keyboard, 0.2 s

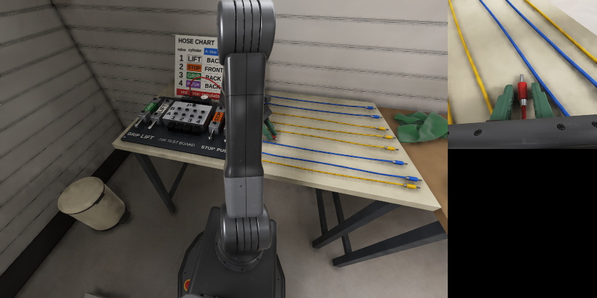R 205 490 520, 59 64 -49, -64 0 -77, 26. Base. Head 13 48. Camera 506, 0 74 67, 100 0 0

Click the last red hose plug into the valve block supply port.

> x26
